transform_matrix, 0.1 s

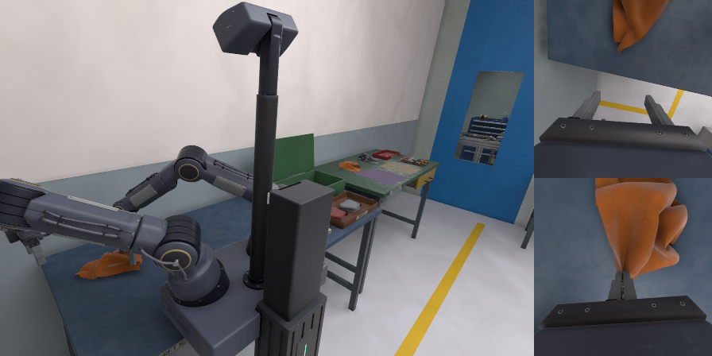R 445 193 848, 0 0 -100, 81 -59 0, 2. L 520 453 952, 1 -9 -100, -99 -14 0, 80. Base. Camera -515 498 1523, 65 -68 -33, -71 -70 6
right matrix: 0.587 0.809 -0.001 0.445 0.809 -0.587 -0.002 0.193 -0.002 0.000 -1.000 0.848; gripper: 0.002
left matrix: 0.139 -0.990 0.013 0.520 -0.986 -0.139 -0.091 0.453 0.092 0.000 -0.996 0.952; gripper: 0.080
base: 0.000 0.000 0.000

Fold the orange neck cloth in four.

right matrix: 0.507 0.862 -0.001 0.438 0.862 -0.507 -0.001 0.171 -0.002 0.000 -1.000 0.849; gripper: 0.000
left matrix: 0.128 -0.992 0.010 0.513 -0.989 -0.128 -0.072 0.441 0.073 -0.001 -0.997 0.956; gripper: 0.082
